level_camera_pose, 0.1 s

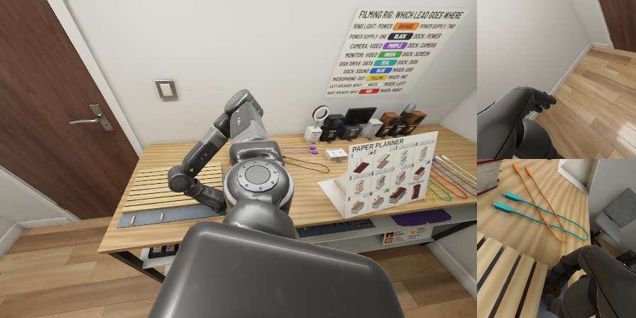R -84 602 341, 0 100 0, 100 0 -3, 15, tips 16 32 123, 24 61 125, 5 63 125, -10 40 63, -21 39 57. L -346 106 -353, 0 100 0, 97 0 -22, 96, tips 15 12 123, 21 -106 124, 4 -106 125, -13 -107 122, -28 -104 102. Base. Head -77 44. Camera 621, 1 69 72, 100 -1 0
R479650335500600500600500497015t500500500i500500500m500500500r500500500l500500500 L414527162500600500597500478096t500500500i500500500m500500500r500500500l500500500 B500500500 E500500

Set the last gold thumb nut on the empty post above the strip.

R479650335500600500600500497000t501515495i498492497m500490496r500500498l501501498 L413527162
